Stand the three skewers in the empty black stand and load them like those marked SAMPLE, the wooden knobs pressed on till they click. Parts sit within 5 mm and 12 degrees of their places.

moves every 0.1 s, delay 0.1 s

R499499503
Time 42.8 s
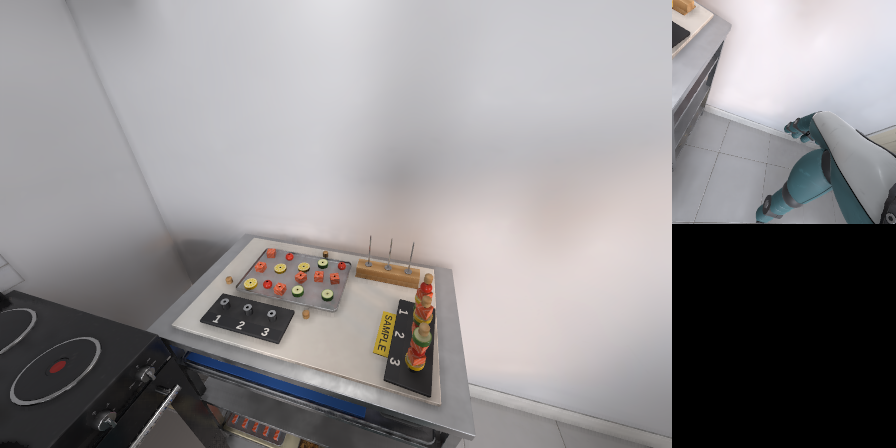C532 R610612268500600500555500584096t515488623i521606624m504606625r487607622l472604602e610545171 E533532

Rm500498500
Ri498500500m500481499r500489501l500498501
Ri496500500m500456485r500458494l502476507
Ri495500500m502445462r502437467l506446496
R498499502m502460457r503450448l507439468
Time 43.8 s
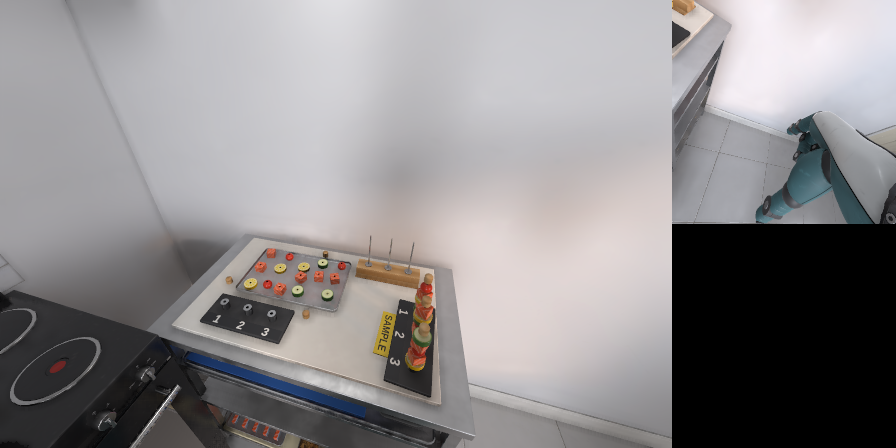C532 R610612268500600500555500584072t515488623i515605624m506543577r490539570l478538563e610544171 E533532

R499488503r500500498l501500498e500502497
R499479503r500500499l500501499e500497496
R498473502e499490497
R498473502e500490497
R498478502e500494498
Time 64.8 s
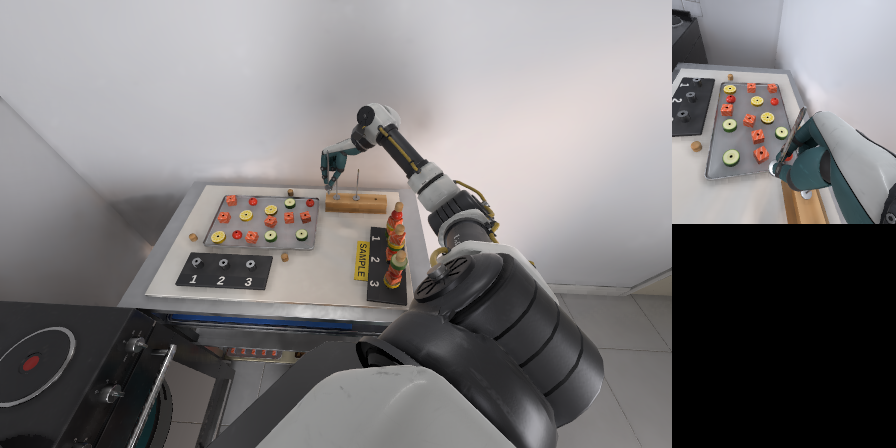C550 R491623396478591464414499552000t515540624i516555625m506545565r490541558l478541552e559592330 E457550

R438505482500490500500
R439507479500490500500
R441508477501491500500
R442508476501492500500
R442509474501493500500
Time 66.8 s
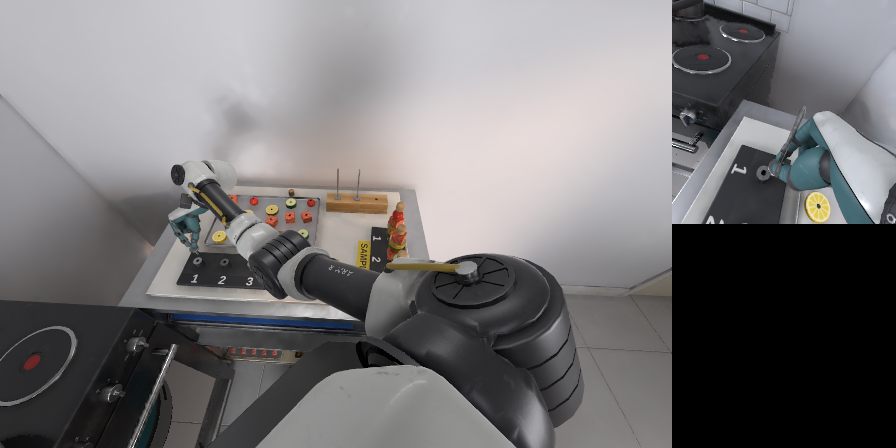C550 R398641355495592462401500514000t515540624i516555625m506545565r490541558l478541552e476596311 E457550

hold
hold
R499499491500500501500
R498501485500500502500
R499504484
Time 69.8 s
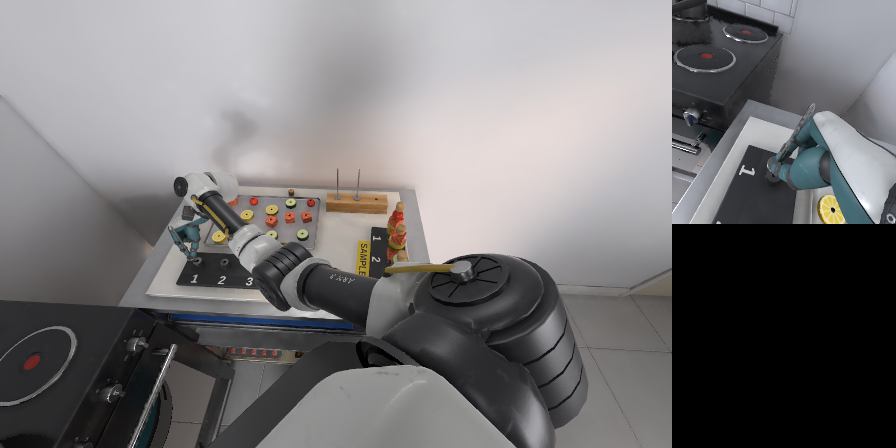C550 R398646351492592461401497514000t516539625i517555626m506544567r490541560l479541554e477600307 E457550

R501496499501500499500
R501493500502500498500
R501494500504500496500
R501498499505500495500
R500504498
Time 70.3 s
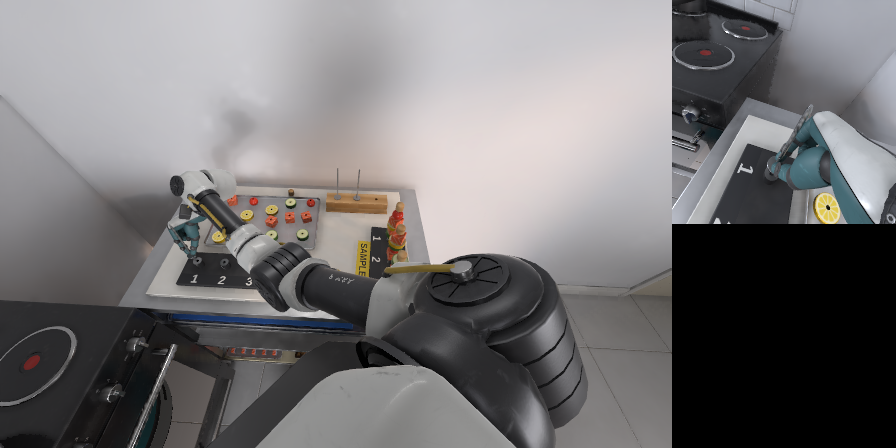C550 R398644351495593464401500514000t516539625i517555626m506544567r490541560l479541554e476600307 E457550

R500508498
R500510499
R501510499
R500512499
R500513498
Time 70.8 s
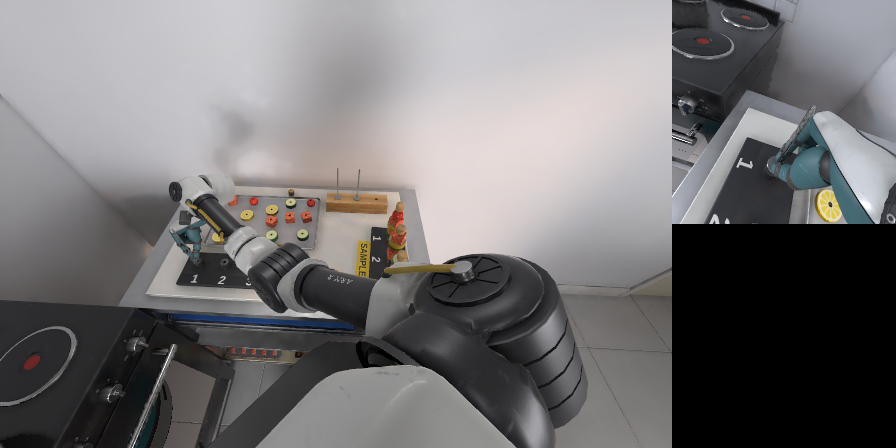C550 R398649351497594466401502514000t516539625i517555626m506544567r490541560l479541554e475600306 E457550

R500509498
hold
hold
hold
R500498499t501503499i500498499
R500496499t499500500i500500501
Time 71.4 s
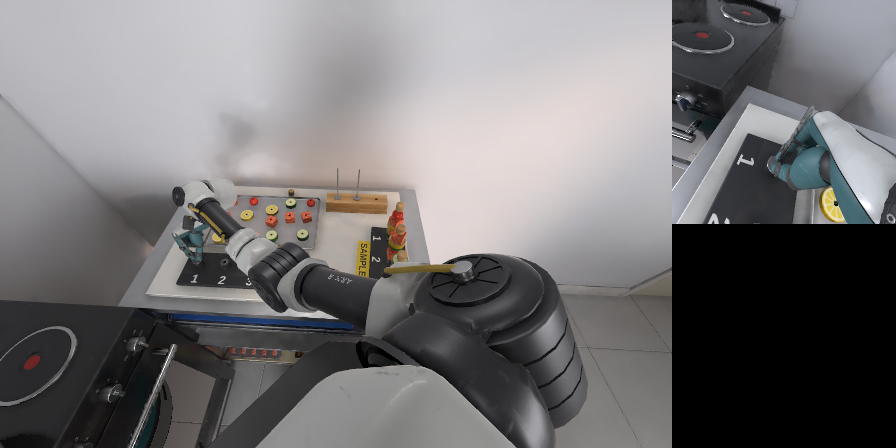C550 R398652351497594466401502514000t516539625i517555626m506544567r490541560l479541554e475600306 E457550

R500495499t500498500i500502500
R501493500t500496500i500504499
R505487506500501500500t500491500i499508499m500500502r500500502l500499501
R511479514500503500500t499493500i499506500m500499503r500499503l500500502
R523475527500506500500m500500505r500499504l500500503
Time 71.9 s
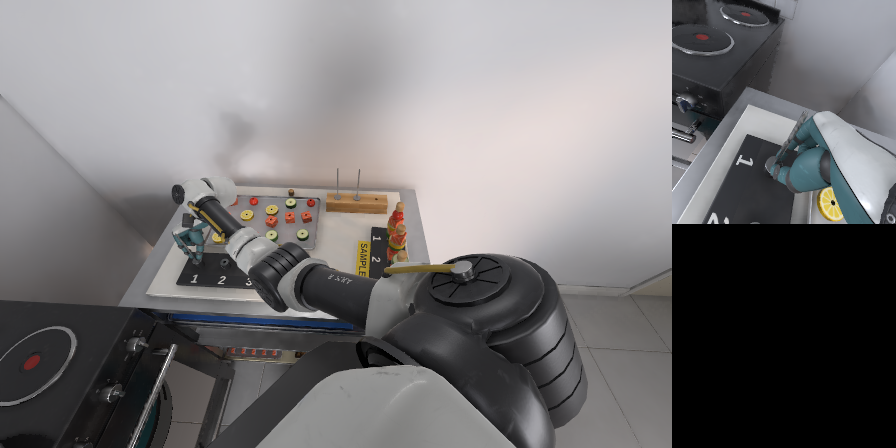C550 R399650352497594466401502515002t516535625i516560625m506544568r490541560l479540555e476600307 E457550

R534475536499507500500m500499503r500499503
R545476540499508500500m500500502r500500502l500500502
R550477537499509501500m500501502r500500502
R553480532499509501500m500501502
R555481529499509501500l500499501
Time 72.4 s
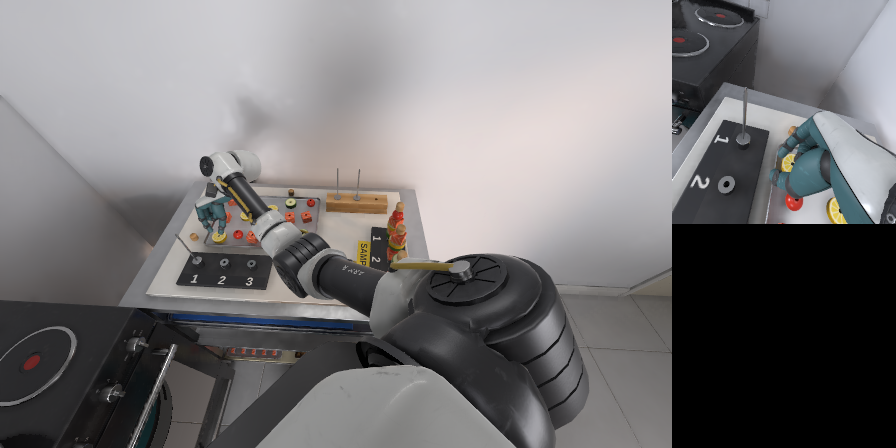C550 R415639368493594466403502526007t515530625i516563626m507543573r490540565l478540558e486603314 E457550

R556481529499508500500
R556481529499509500500l501499501
R555482530499509500500
R556483530499509501500
R556483529499509501500
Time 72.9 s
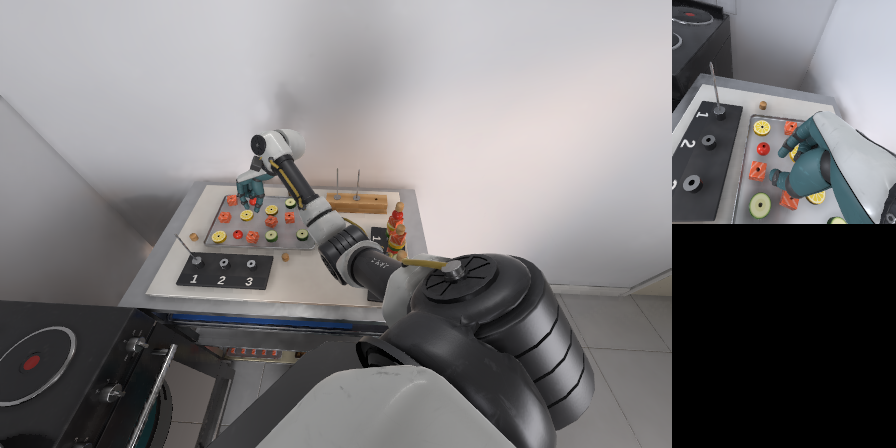C550 R440632382487593466408501540008t515530625i516563626m507544574r490540566l479539559e507607323 E457550

R557483528499509501500
R557483527499510501500
R558484526499510500500
R558485524499510500500
R560485523500511500500
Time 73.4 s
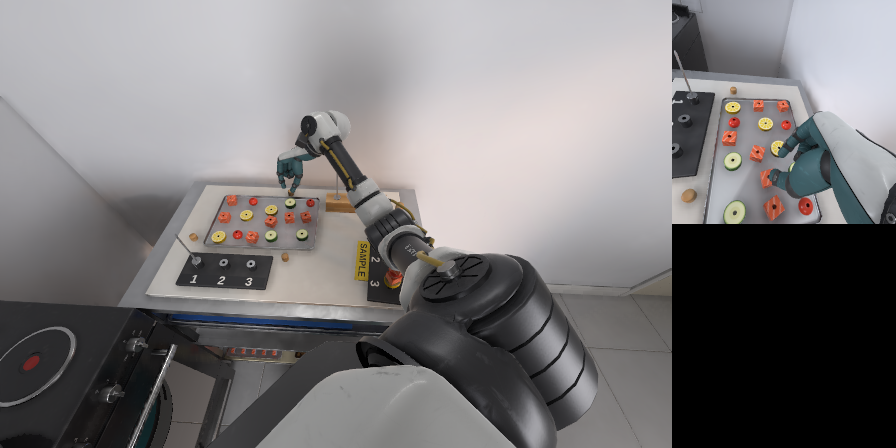C550 R466624395480592467415501553008t515530625i516563626m507544574r490540566l479539559e531602330 E457550

R561486522500511501500
R561488521500512501500
R561490521500512500500
R561492521500512500500
R560495521500512500500
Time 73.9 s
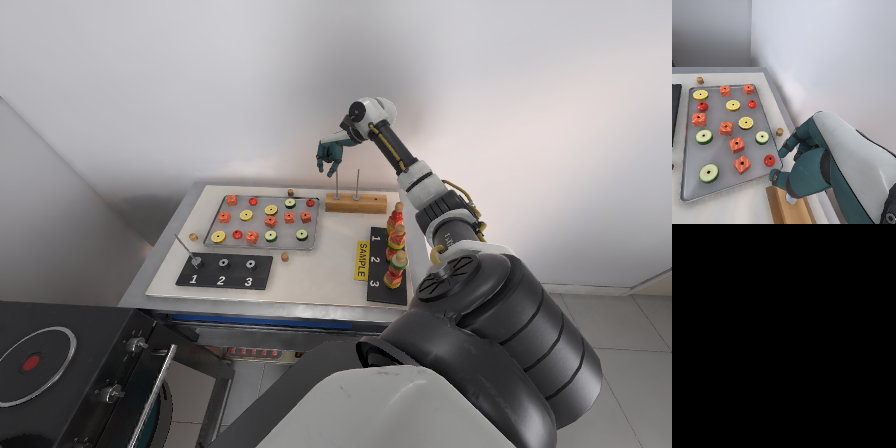C550 R494619406474592471427500568008t515530625i516563626m507544574r490540566l479539559e556592332 E457550

R558498521501512500500
R549502518501510500500
R537503514500508500500
R520502507
R507500502
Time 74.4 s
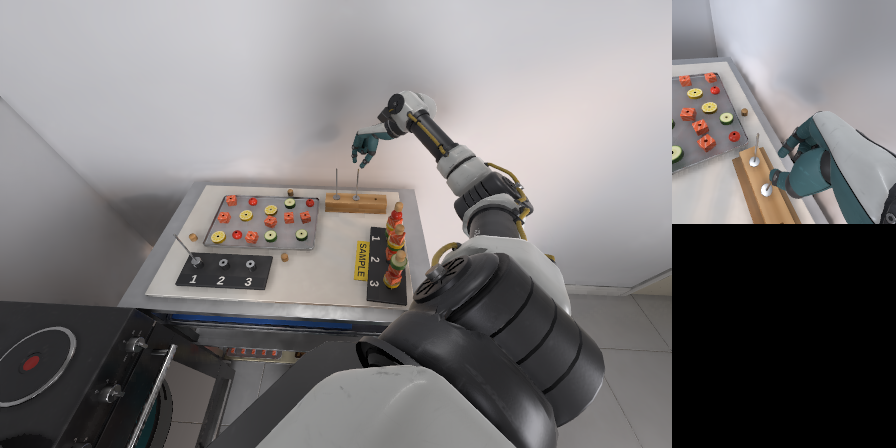C550 R519619416469592476439500579008t515530625i516563626m507544574r490540566l479539559e569581331 E457550

R500499499
hold
hold
R497507497
R494518496501500500500
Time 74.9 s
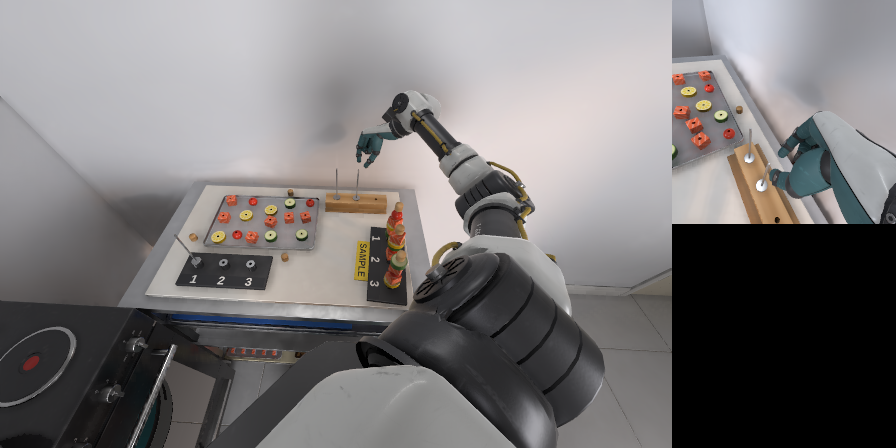C550 R521620417469592476440500580008t515530625i516563626m507544574r490540566l479539559e569581331 E457550

R492532494
R491540494
R494547495
R496550497
R499545498
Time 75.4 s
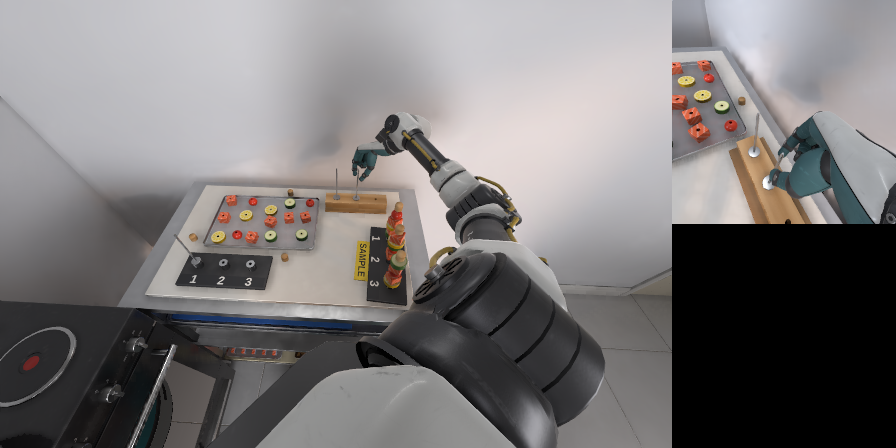C550 R518635416469592477440500580008t515530625i516563626m507544574r490540566l479539559e566588329 E457550

R499536499
R500524499
R500517498
R500509498
hold
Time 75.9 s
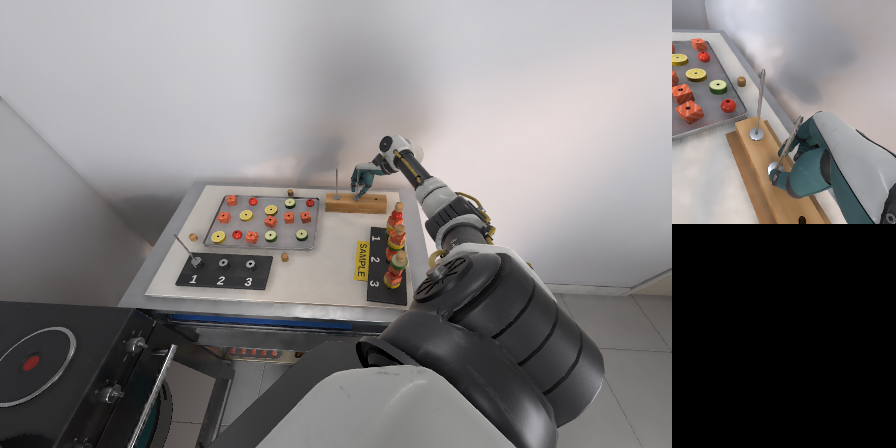C550 R518652415469592477440500580008t515530625i516563626m507544574r490540566l479539559e558595329 E457550

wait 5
R499497498
hold
hold
hold
R500498497t500507500i500495500
hold
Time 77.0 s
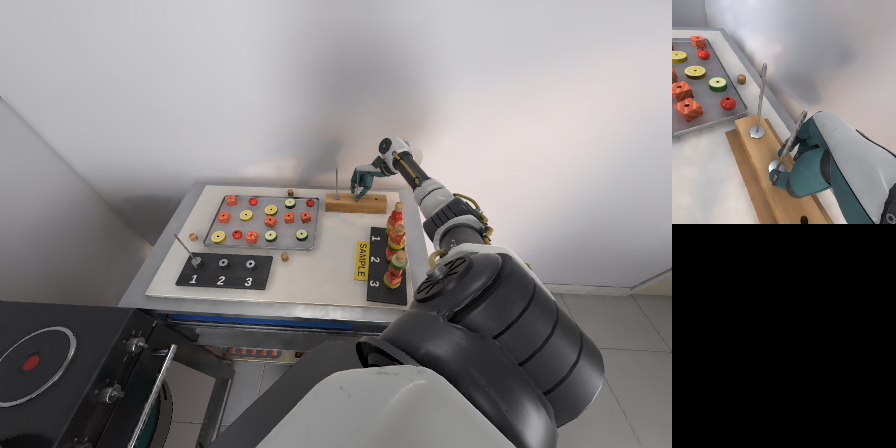C550 R518653416469592477440500580008t515531625i516563626m507544574r490540566l479539559e557595329 E457550

R500498497t500507500i501494500
Rt500506499i501494500
Rt500506499i501494500
Ri500495499
Rt500506498i500495497m500500499r500500499l500500499
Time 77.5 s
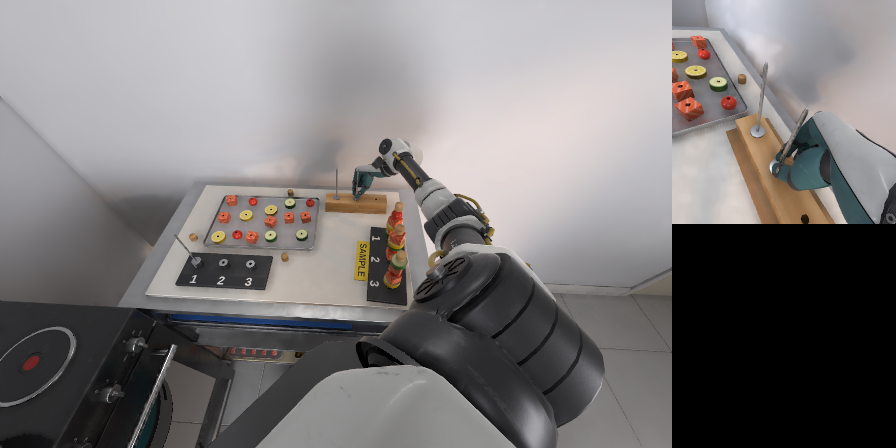C550 R518653415469592477440500580000t515539625i516556627m507544574r490540566l479539559e558595329 E457550

R500498498t500509497i501492497m500500497r500500497l500500497
hold
R500493498m500500497r500500497l501500497
R500484498t501506499i501494498m500500497r500500497
R499474498t502505499m500500497l500501498
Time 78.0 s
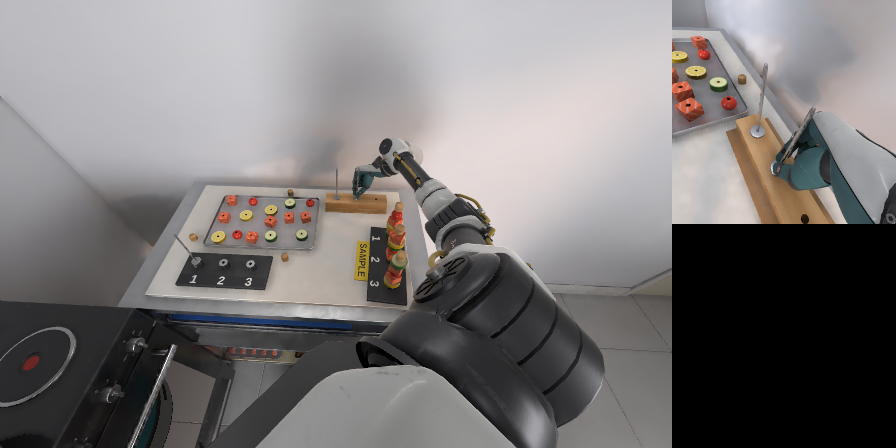C550 R518652415469592477440500580000t514540624i516555626m507544571r490540562l479539556e558595329 E457550

R499468497m500500497r500501498
R494462492500498500500t500503499
R486457484500495500500
R475455477500491500500
R464458473499488500500m500500501
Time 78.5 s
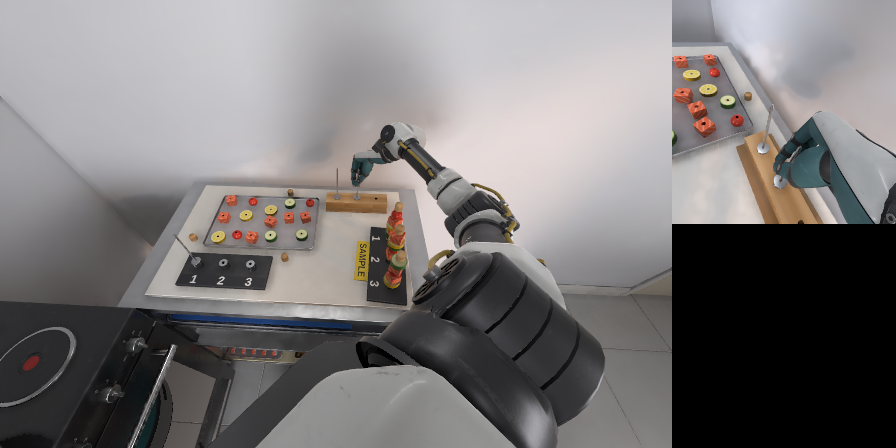C550 R515636412470592476438500578000t515543624i517552625m507544567r490541560l478540554e566590328 E457550

R454465474499487500500
R446474478499486501500t501505499i501496499m499500500r500501500
R441485482499486501500t501506498i501495498m500500499r500501499
R439493484499486501500i501494498m500500498l500500499
R438498485499487500500t501507498i501493498m500500498r500501498l500501498
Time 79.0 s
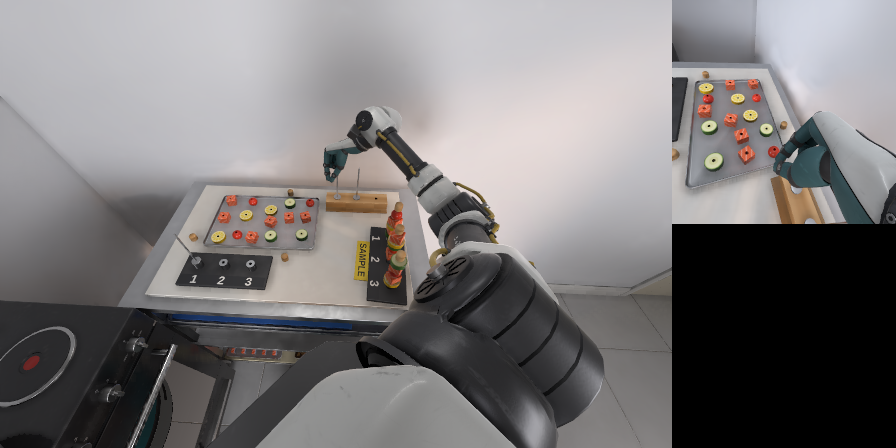C550 R492624402475592469422500563000t515542624i517553625m506544567r490542560l478540554e559592330 E457550

R439502483499488500500t501504499i501496499r500500499l500501499
R440505480500489500500t501503499m500500501l501500500
R442508477500490500500r500499501l501499501
R444509473501491500500i500497499l501499501
R446510470501492500500m500500501r500500501l500500501
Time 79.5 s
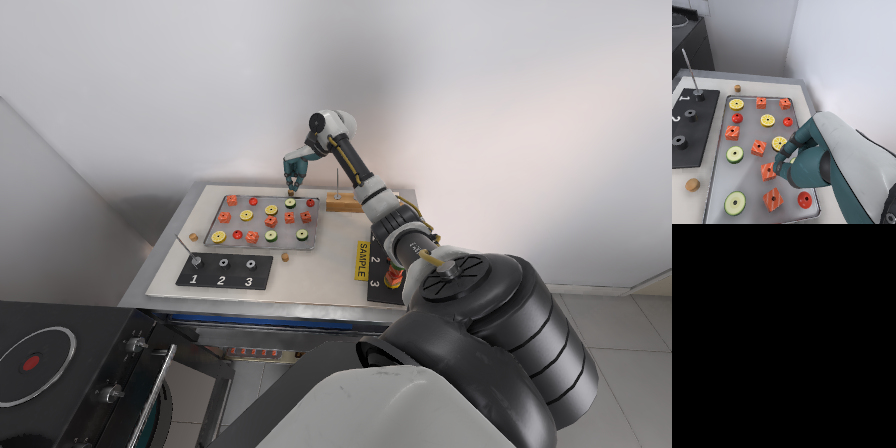C550 R465626394481591464412500548000t515542624i517553625m506544567r490541559l479540554e532602331 E457550

R449511465501493500500
R453512461501494500500
R459515455501496500500
R468517450501497500500
R479518446
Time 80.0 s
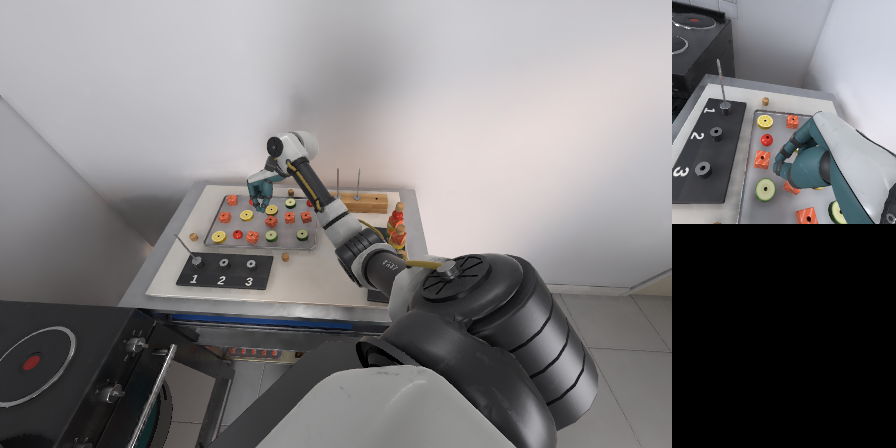C550 R443633377485592464408500539000t515542624i517553625m506544568r490541560l478540554e513610322 E457550

R490518442500501500500
R497516447
R501513457500502500500t500503498
R501508473
R500503486
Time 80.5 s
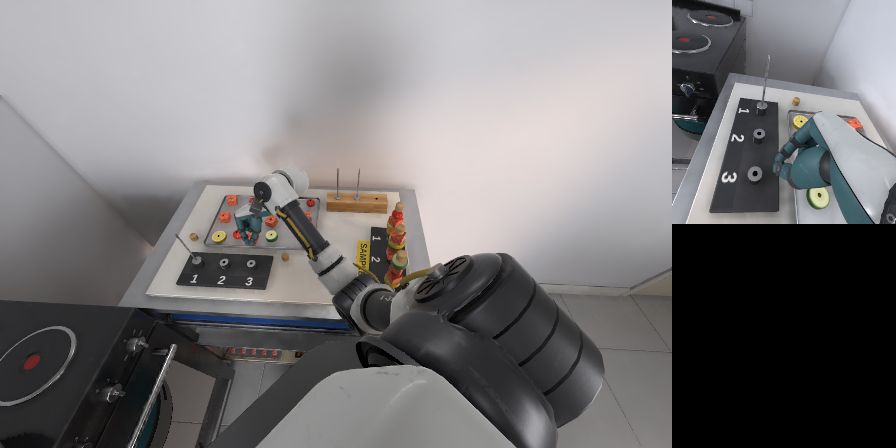C550 R439641354484592465408500540000t515541624i517553625m506544568r490541560l478540554e512623303 E457550

hold
R500499499
hold
R500498501r500500501
R499494510t501500500i500501500m500500502r500500502l500500501
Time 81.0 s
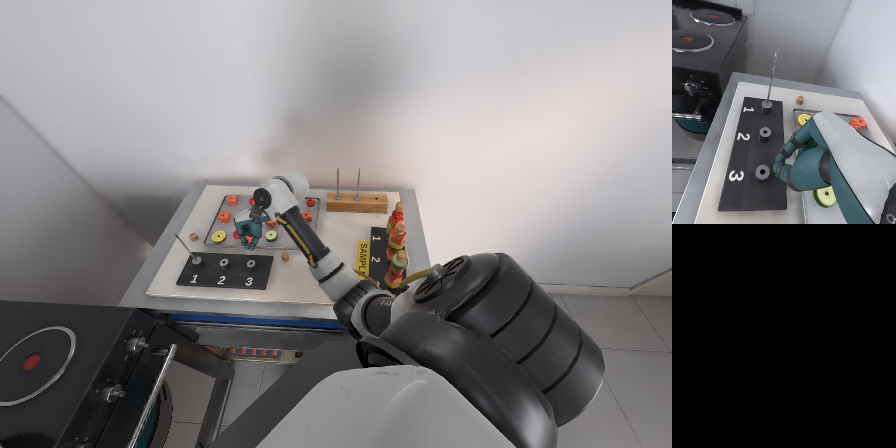C550 R439642352484592464408500540000t514541624i517553625m506544568r490541560l478540554e512624299 E457550

R499490522t500493500i499507500m500500504l500500502
R500484539500499500500t501489500i499510500m500500506r500500502
R502480550t500490500i499509500m500500502r500500502l500500502
R509477556500501500500m500500502
R519478554500502500500r500500502l500500502
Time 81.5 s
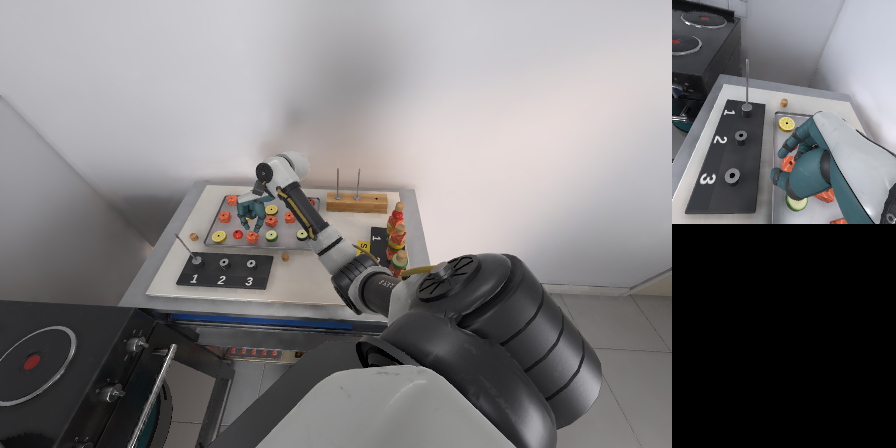C550 R440636368485592464408500539007t515531624i516562625m506544573r490541563l478540557e511617311 E457550

R531479549500504500500
R540480543500506500500m500500501
R547481537500508500500t500501500r500499501l501499501
R550482533500508500500
R553484530500509500500r500499501
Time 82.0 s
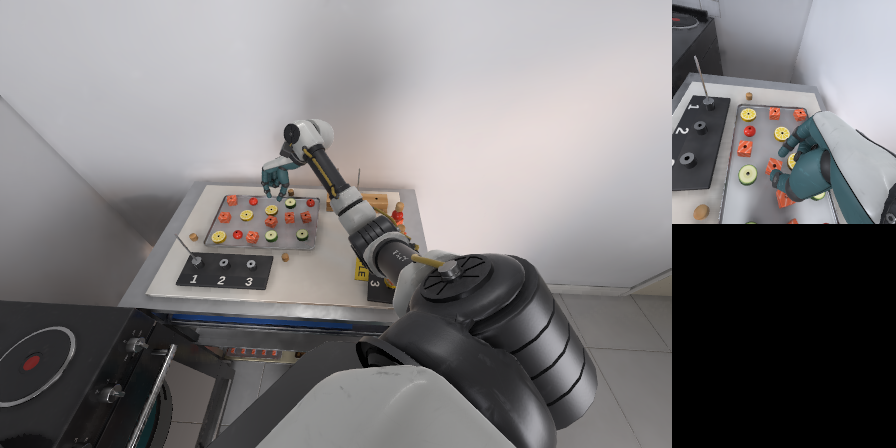C550 R456627389482592465412501547008t515530624i516564625m506544574r490541565l479540559e520606327 E457550

R555486527500510500500
R557486524500511500500t500500501
R558487522501511500500
R558487521501511500500
R559488520500512500500
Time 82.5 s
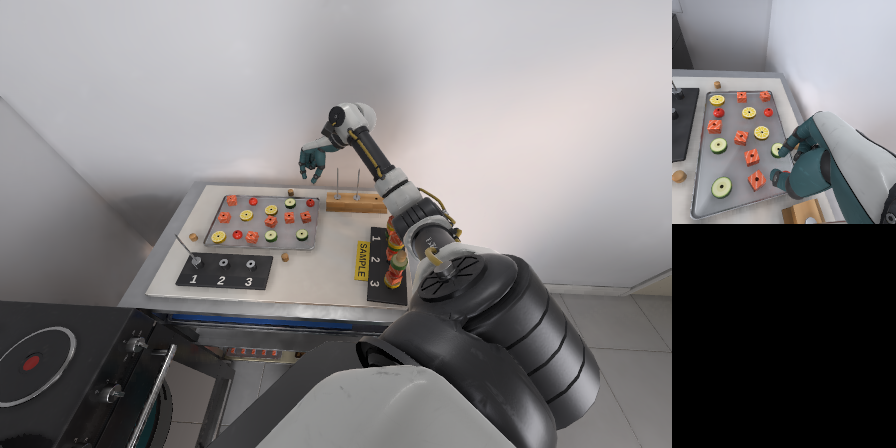C550 R482622402476592468420500561008t515531625i516564625m506544574r490540566l479539559e542598332 E457550

R559489520500512500500
R559492521500512500500
R558495521500512500500
R556499521500512499500
R547502517501510499500
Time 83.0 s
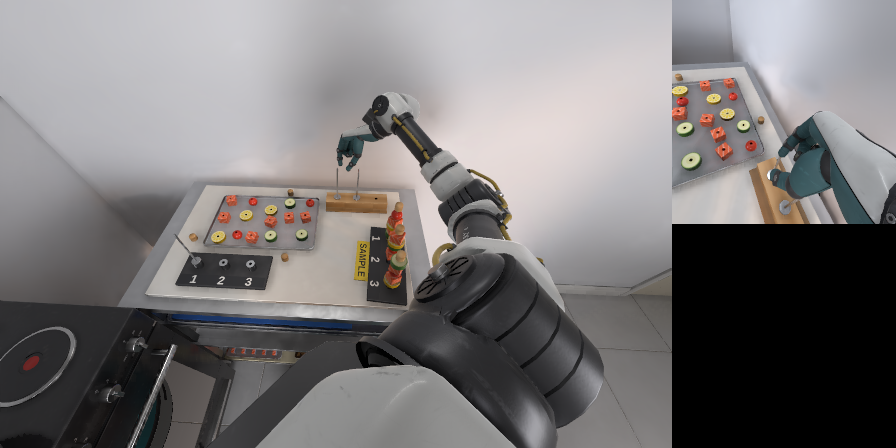C550 R509618412470592473434500575008t515531625i516564625m506544574r490540566l479539559e563586332 E457550

R534504513501508499500
R518503507
R506501502500502500500
R500499499
hold
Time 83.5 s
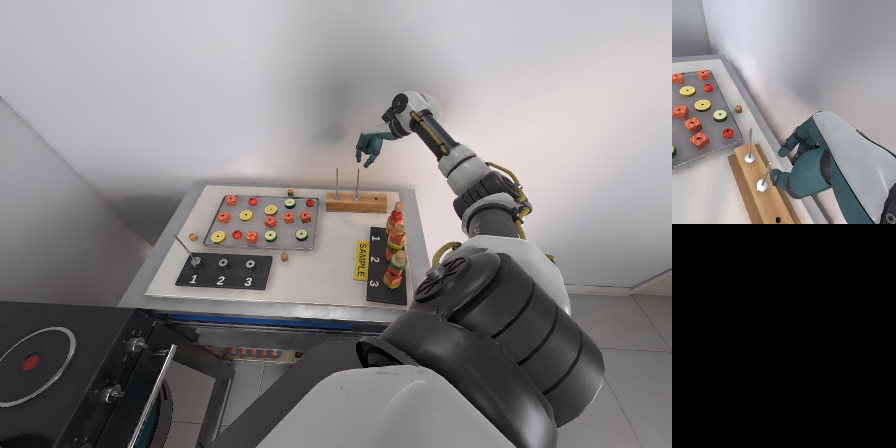C550 R521620417469592476441500581008t515531625i516564625m506544574r490540566l479539559e568581331 E457550

hold
R498507497
R495517496
R493531495
R492540495
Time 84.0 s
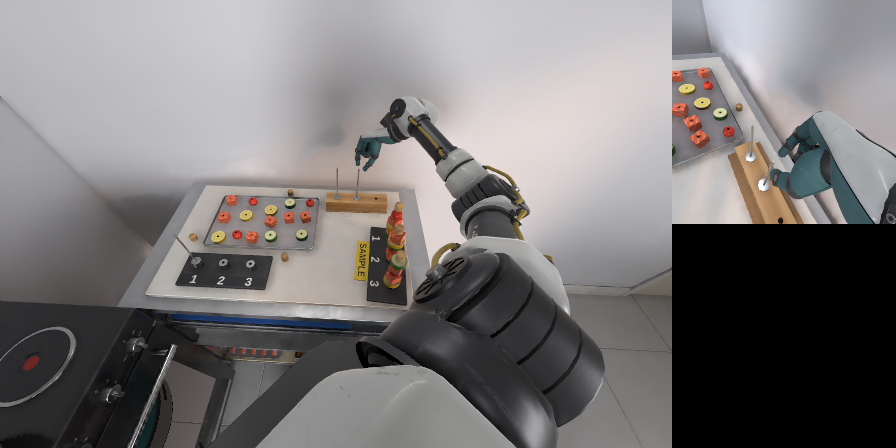C550 R520624417469592477441500581008t515531625i516564625m506544574r490540566l479539559e568582331 E457550

R495548496501500500500
R497549497
R500543498
R499533498
R500524498
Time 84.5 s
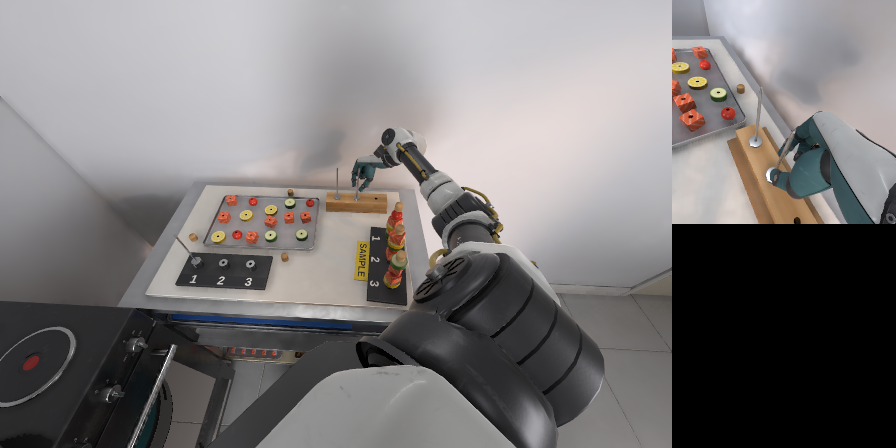C550 R518646416469592477441500580008t515531625i516564625m506544574r490540566l479539559e561592329 E457550

R500517498
R500508499
hold
hold
hold
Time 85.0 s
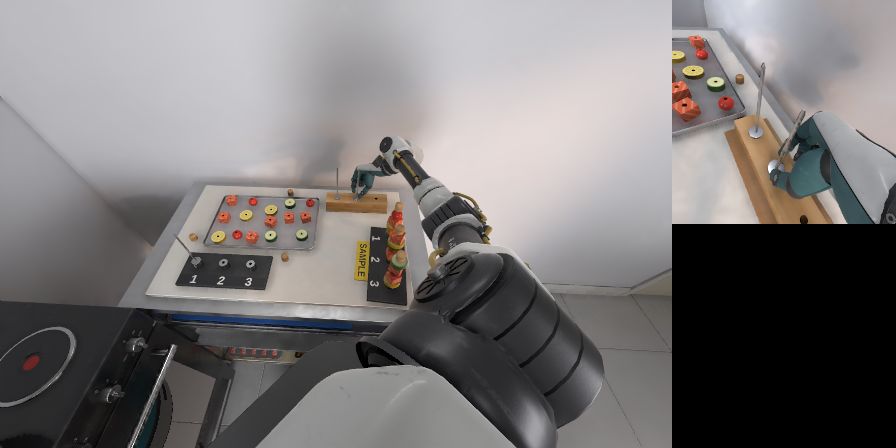C550 R518652416469592477441500580008t515531625i516564625m506544574r490540566l479539559e556595330 E457550

R500498497t500506500i500496500
hold
R500498497t500506500i500496500
Rt500505499i500496500
Rt500505500i500496501
Rt500505500i500496500
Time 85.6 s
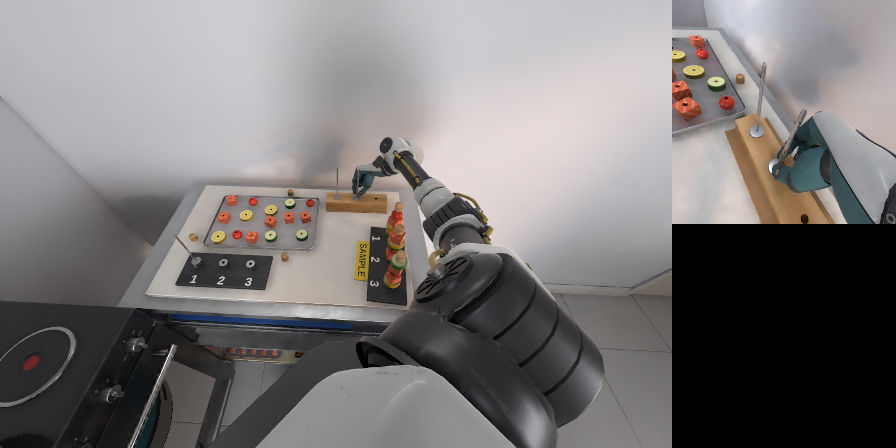C550 R519653416469592477441500580000t515538624i516558626m506544574r490540566l479539559e557595329 E457550

R499498498t500504500i501494500
Rt500503498i501495498m500500499
Rt501507497i502491497m500500497r500500497l500500498
hold
R500496498t501509497i501491497m500500497r500500497l501500497
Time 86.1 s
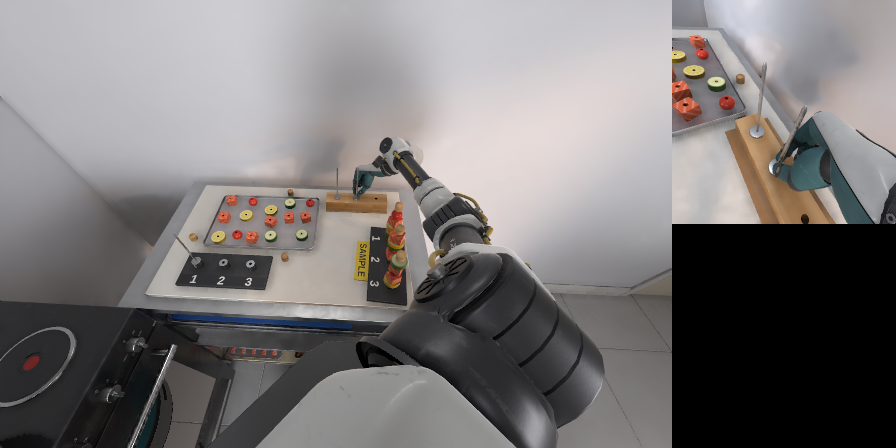C550 R518653416469592477441500580000t515540624i517555626m506544573r491540564l479539558e557595329 E457550

R500488498m500500497r500500497
R500479498t501508498m500500497l500500498
R499470497500499500500m500500497r500500497l500500498
R497465495
R490459488500496500500m500500497r499501498l500501498
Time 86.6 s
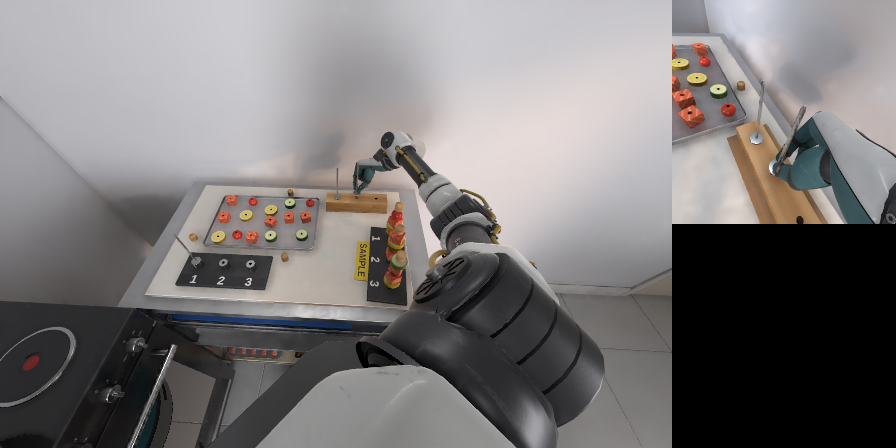C550 R518645416469592477440500580000t515540625i516555626m506544568r491540560l479539555e560593329 E457550

R481455479500493500500
R469456473499489500500
R460461472499487501500m500500498r500501499l500501499
R450471475499486501500
R444480479499486501500
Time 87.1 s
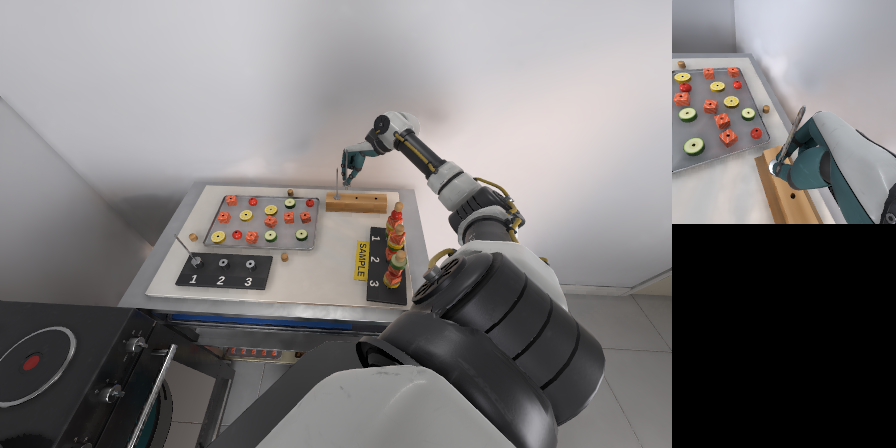C550 R506627406472592472429500571000t515540625i516555626m506544565r490541558l478541553e567588328 E457550

R440490482499486501500
R438496484499486501500
R438501484499487500500
R438504482500488500500
R441506478500490500500
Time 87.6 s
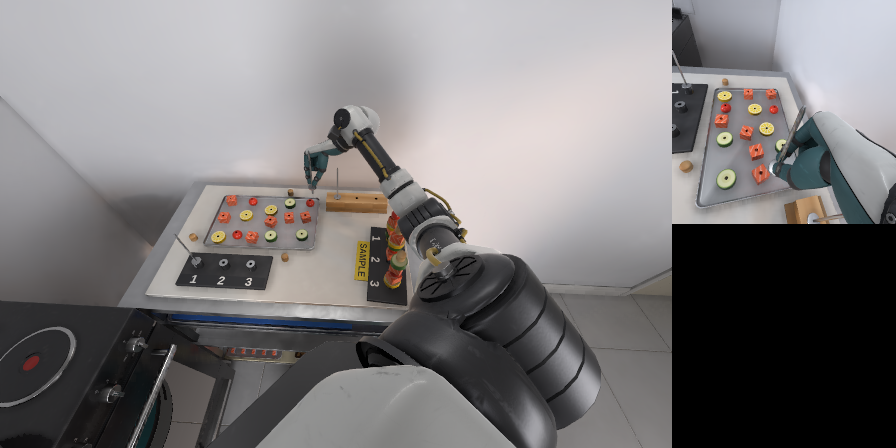C550 R479624398478591465416500554000t515540625i516555626m507544564r490541558l478541553e545598332 E457550

R443508475501491500500
R446509470501492500500
R448510467501493500500
R450511463501494500500
R454513459501495500500
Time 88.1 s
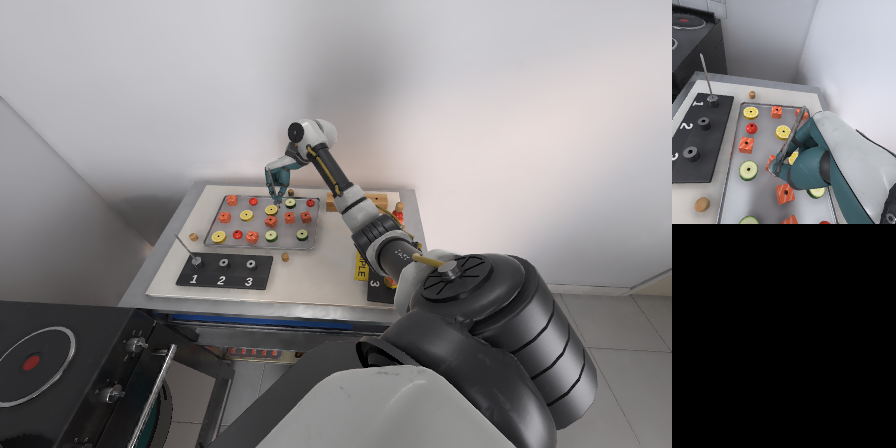C550 R453629386483592463409500541000t515540625i516555626m507544564r490541558l478541553e522605328 E457550

R463515452501496499500
R473516447
R485517443500500500500
R494517443
R500515452500502500500
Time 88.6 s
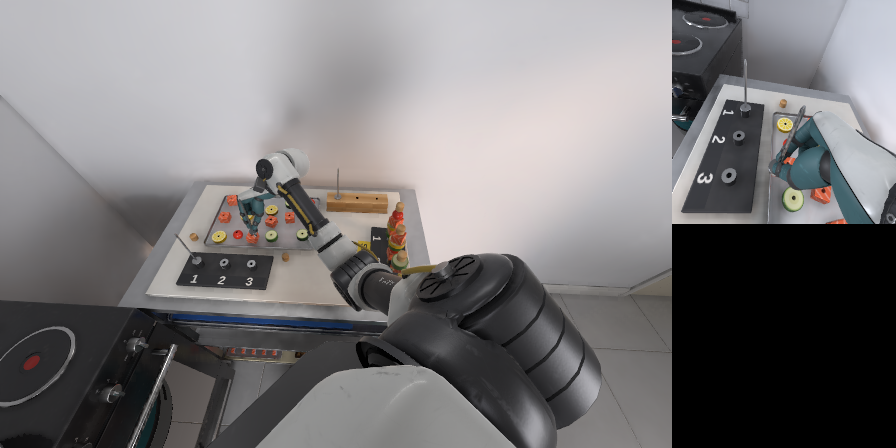C550 R440637364485592464407500538000t515540625i516555626m507544564r490541558l478541553e511616312 E457550

R501510464500502500500
R501505480t502508497i501492498r500501499
R500501491
hold
hold
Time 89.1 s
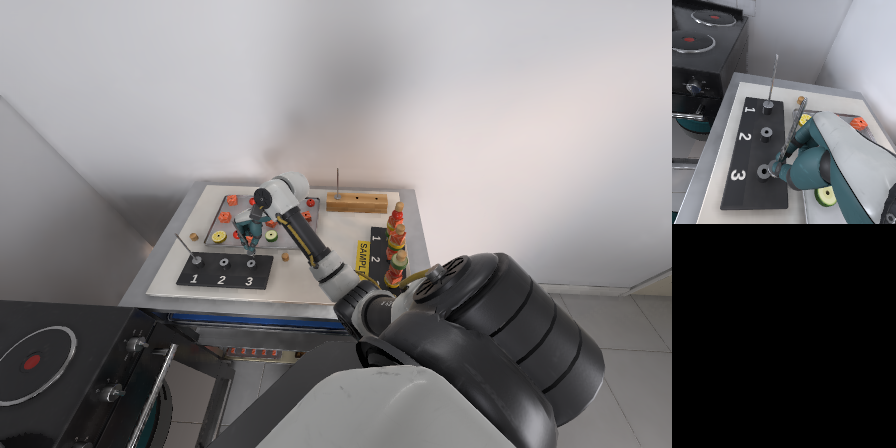C550 R440641352484592464408500540000t516540624i516556626m506544564r490542557l478541552e512624299 E457550

hold
hold
R498500494501500503500
R496502489501500506500
R496504487502500508500
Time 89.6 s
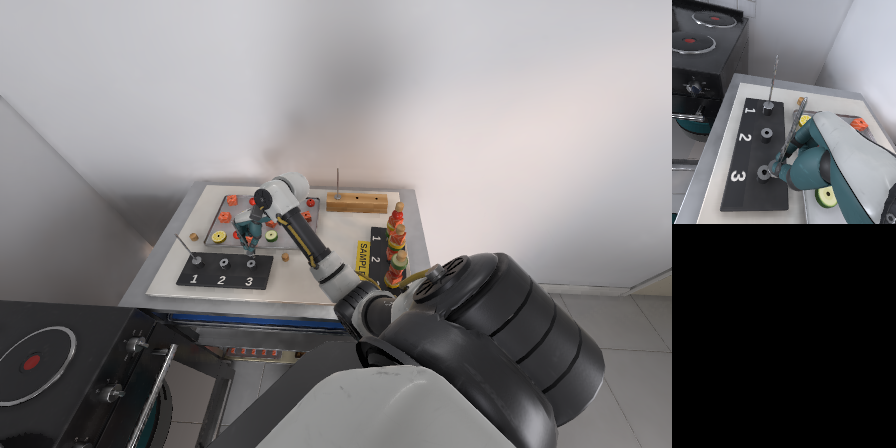C550 R439642351483592464408498540000t516540624i516556626m506544564r490542557l478541552e512624299 E457550

R498505489502500507500
R499503494501500505500
R500501497
hold
hold
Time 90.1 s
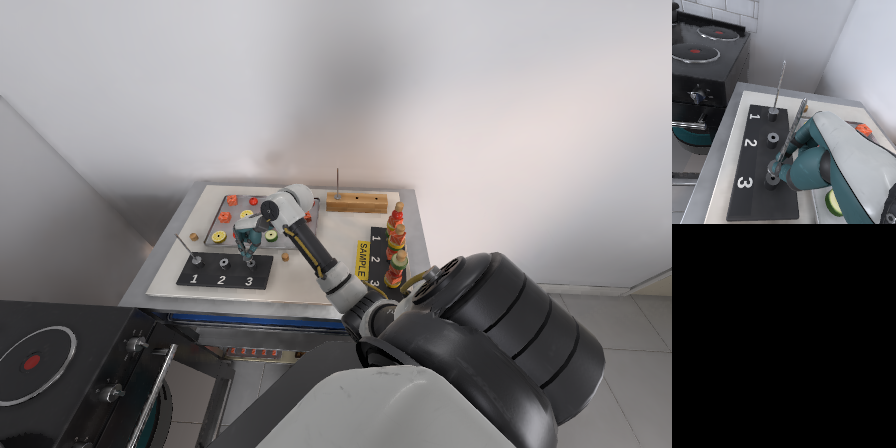C550 R438643348475591466409490539000t516540624i516556626m506544564r490542557l478541552e516627295 E457550

hold
hold
R500499499
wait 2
R500497499502500501500
R500496499
R500498498502500501500
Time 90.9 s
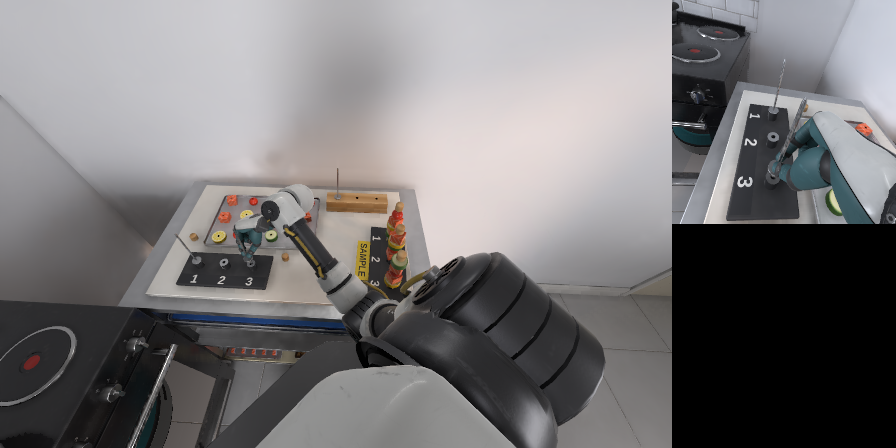C550 R438644348475591466409489539000t516540624i516556626m506544564r490542557l478541552e517627295 E457550

R500503498501500501500
R499507498501500501500
R499508499
R499509499
R500510499
